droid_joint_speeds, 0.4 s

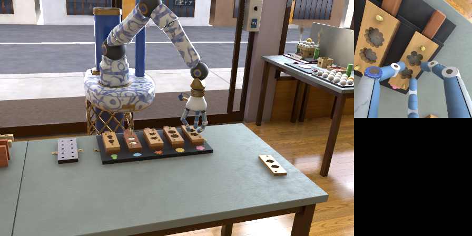R joints -23 44 19 102 -23 38 -34, 432 288 64, 0 -1 -100, 1 100 -1, 35, tips 0 -26 146, 22 13 146, -22 13 146. Torso joints 576. Base. Camera 1715 -233 664, -88 30 -37, 30 95 5

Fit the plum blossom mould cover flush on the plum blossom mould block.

[0.00, 0.01, -0.01, 0.00, 0.00, -0.01, 0.00, 0.74, 0.000, -0.003, 0.003, 0.004, 0.003, 0.003, -0.006, 0.003, 0.003, 0.000, 0.000, 0.000, 0.000]
